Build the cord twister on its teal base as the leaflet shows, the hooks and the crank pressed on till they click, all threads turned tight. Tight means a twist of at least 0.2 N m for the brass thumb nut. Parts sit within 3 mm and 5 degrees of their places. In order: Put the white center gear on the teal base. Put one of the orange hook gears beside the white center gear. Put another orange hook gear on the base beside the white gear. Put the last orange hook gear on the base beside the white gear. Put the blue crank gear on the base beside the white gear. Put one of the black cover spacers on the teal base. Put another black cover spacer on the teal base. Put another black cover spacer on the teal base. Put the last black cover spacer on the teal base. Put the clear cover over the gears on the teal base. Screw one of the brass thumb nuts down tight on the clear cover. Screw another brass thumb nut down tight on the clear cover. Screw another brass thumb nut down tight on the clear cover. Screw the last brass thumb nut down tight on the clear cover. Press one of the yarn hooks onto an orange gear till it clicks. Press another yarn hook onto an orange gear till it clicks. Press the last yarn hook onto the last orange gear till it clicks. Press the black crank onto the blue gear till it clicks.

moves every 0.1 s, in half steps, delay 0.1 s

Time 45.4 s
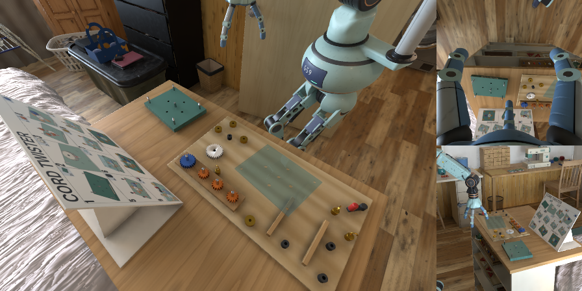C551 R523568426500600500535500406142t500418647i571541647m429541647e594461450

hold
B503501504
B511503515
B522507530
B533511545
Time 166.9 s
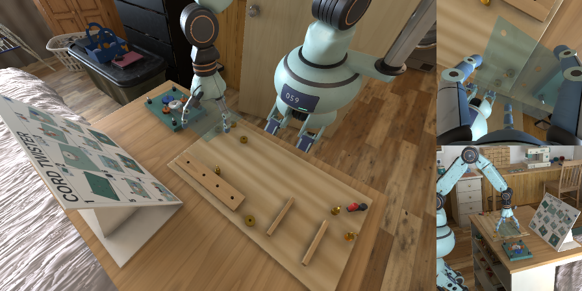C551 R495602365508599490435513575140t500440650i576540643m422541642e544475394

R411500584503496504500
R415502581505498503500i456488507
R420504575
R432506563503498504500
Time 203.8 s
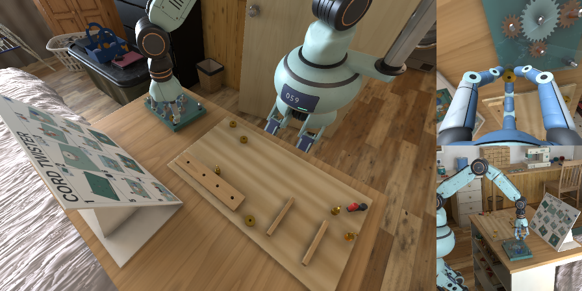C551 R466611375500600500600500498020t500482647i516509647m484510646e528490394

R501500498498616499500i491496496m508494496
R500500500497618501500t500509496i489496495m509493495
R500500500500618500500t500510496i488495495
R501500498500616500500i487495494m510492495
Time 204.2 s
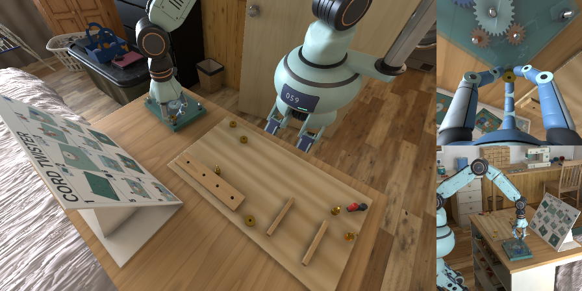C551 R466611375500600500564500423020t500482647i516508647m485510646e528490394

R498500499498618499500
R498500499498618499500
R498500499500620500500
R498500499500618500500
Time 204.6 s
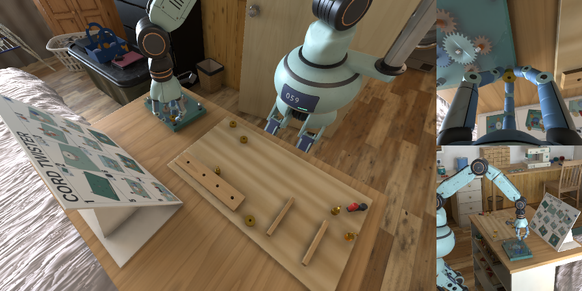C551 R466611374500600500480500402019t500482647i516508647m485510646e528490394

R498500499498618499500
R499500502498620499500
R499500502500620500500i488496494
R499500502500620500500
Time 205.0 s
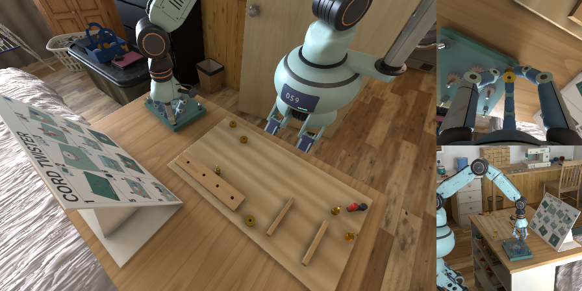C551 R466611374500600500411500455019t500482647i516508647m485510646e528490394

R499500502499618502500
R499500502497616501500
R499500502498618499500
R499500502500618500500
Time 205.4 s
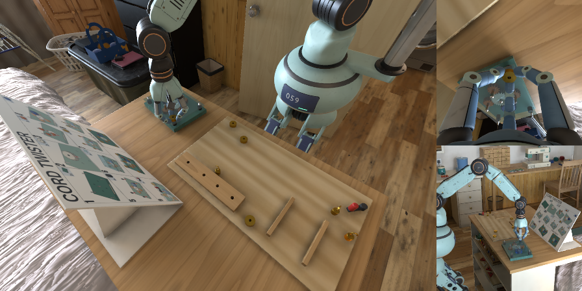C551 R466611374500600500405500531020t500482647i516508647m485510646e528490394

R500500500500618500500i487497494m509492494
R502500501498618499500
R501500503498618499500
R501500503500618500500
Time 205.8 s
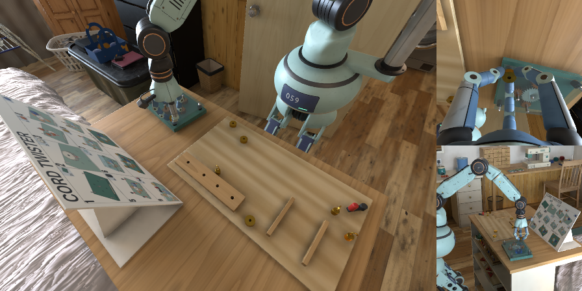C551 R466612374500600499476500597020t500482647i515509646m484509646e528490394

R502500501500618500500
R502500501500616500500t500507497i491497496m508494496
R502500501500616500500t500502499i497499499m503498499
R503500499500610500500t500499500i501500500m499500500
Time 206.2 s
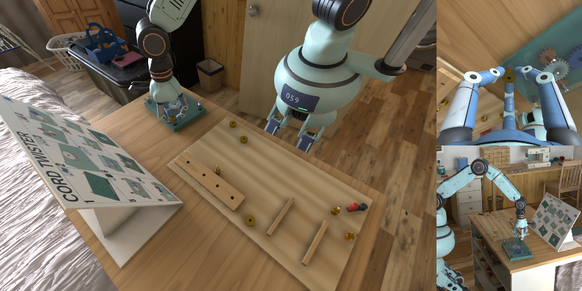C551 R466612375499600500561500580020t500482647i515509646m484509646e528490394

R503500499500568500500t500497500i503502500m497501500
R500500500500526500500t500495500i504503500m495502500
R500500500t500494499i504503499m495503500
Rt500497499i503502500m498502500
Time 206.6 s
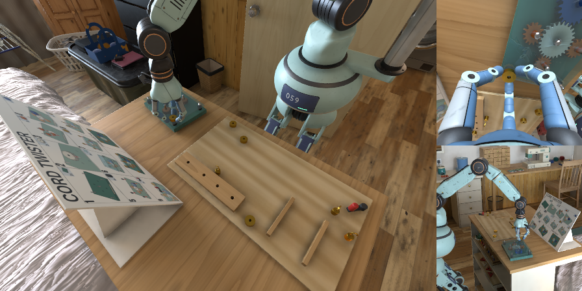C551 R466612374499600500588500548028t500478647i519511647m480511646e528490394

R500500500500490500500
R500500500500450500500
R500500500500406500500
R500500500500386500500
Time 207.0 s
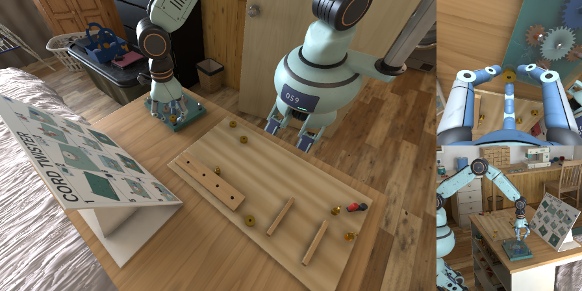C551 R466612374499600500579500561033t500476646i521512646m479512646e528490394

R500500500500382500500
R500500500502380501500
R500500500502382501500
R500500500500382500500
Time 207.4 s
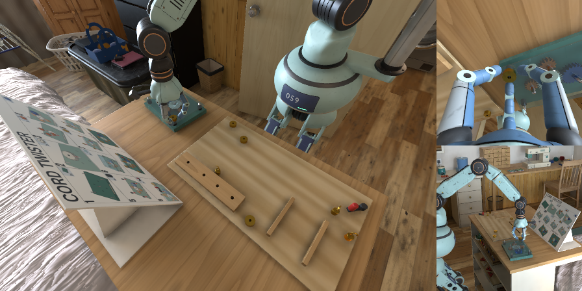C551 R466612374499600500503500600033t500476646i521512647m479512646e528490394

R500500500500382500500
R500500500502382501500
R500500500502382501500
R500500500500382500500
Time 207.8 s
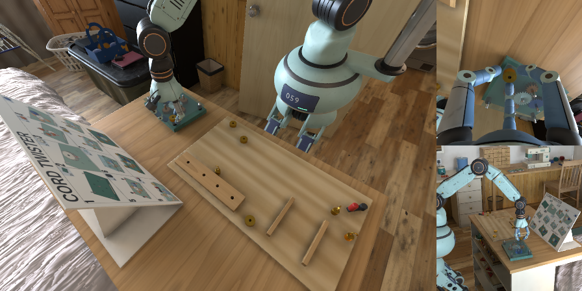C551 R466612374499600500417500556033t500476646i521512647m479512646e528490394

R499500502500382500500
R499500502502382501500
R500500500502382501500
R501500498501382498500
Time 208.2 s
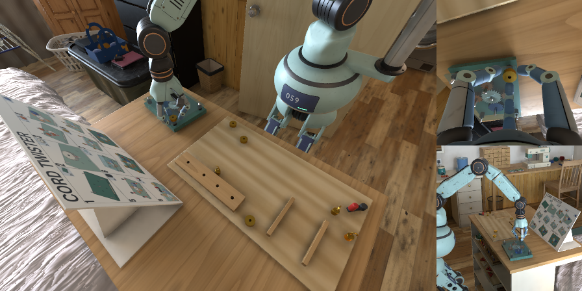C551 R466612375500600500402499480033t500476646i521512647m479512646e528490394

R500500500501382498500
R500500500502384501500
R500500500501380503500
R500500500500382500500
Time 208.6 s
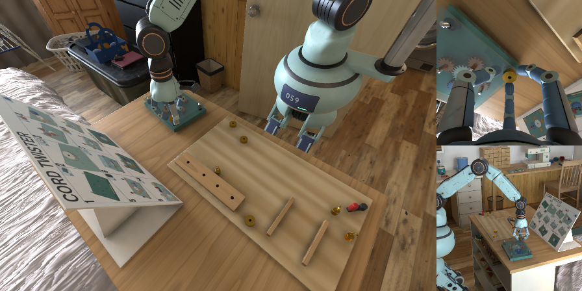C551 R466612374500600500464500407033t500476646i521512647m479512646e528490394

R500500500500384500500
R500500500502382501500
R500500500502382501500
R500500500500382500500
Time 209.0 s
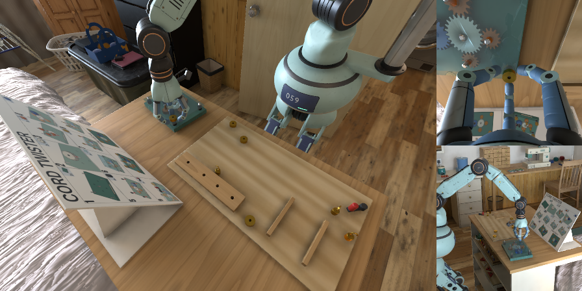C551 R466612375500600500550500414033t500476646i521512647m479512646e528490394

R500500500500382500500t500504500i496497500m504498500
R500500500502382501500
R500500500502390501500t500504500i496497500m504498500
R500500500500432500500t500504500i495498500m504497500
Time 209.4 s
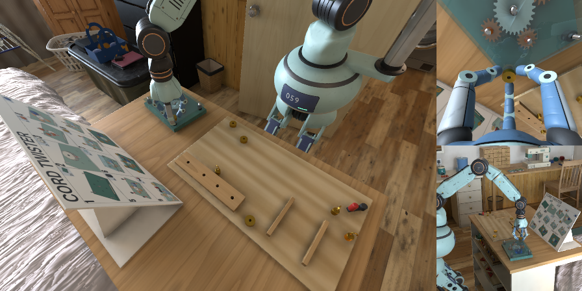C551 R466612375500600500599500485026t500479646i518510647m482511646e528490394

Rt500502500i495498500m504497500
Rt500499500i498499500m499500500
R500502500500500500500t500509496i489493494m512494494
Rt500519490i478487485m523487485
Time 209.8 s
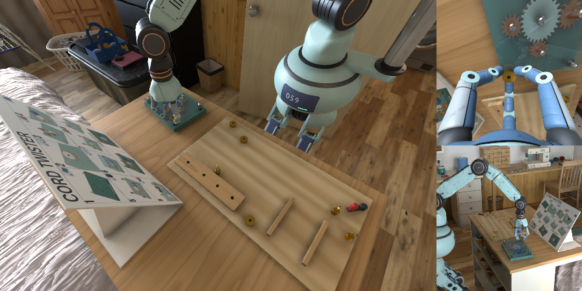C551 R466611375500600500600500505023t500480647i516509647m483509647e528490394

R500500500500504500500t500519491i478487485m523487485
R500500500500520500500t500517492m522489487
R500498500500540500500i479488486
R500498500500560500500t500516492
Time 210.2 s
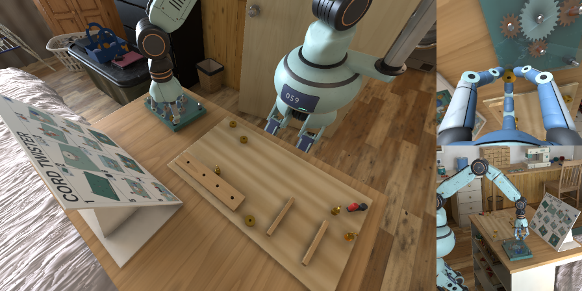C551 R466612374500600500600500494019t500482646i515508646m485508646e528490394

R500500500500576500500
R500500500500594500500t500517491i477487485m523488486
R500498500500604500500t500520489i475485482m525486483
R500498500498608499500t500522487i472484479m528485480
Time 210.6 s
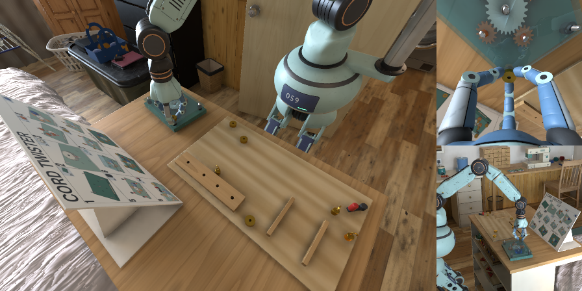C551 R466612374500600500578500437019t500482646i515508646m485508646e528490394

R500498500498610499500t500523487i471483478m529484479
R502498501500612500500
R502498501500608500500m529485479
R502498501500602500500
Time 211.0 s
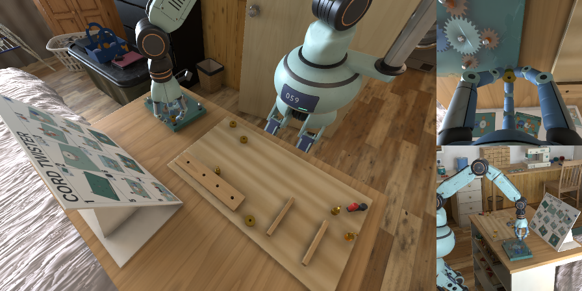C551 R466612374500600500506500400018t500483645i515508646m485508646e528490394

R502498501500596500500
R500498500500592500500
R500498500498590499500
R500498500498584499500
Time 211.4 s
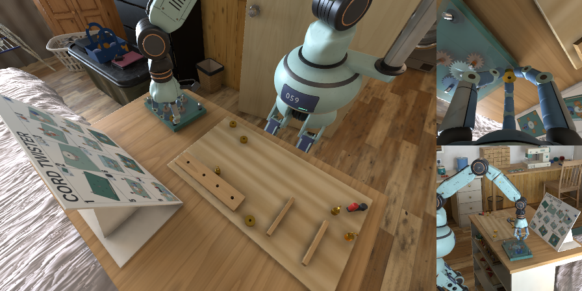C551 R466612374500600500445500416018t500483645i515508646m485508645e528490394

R502498501500574500500
R502498501500570500500
R500498500500568500500t500520489i473484480m526487482
R500498500500568500500t500521489i472483479m528486481
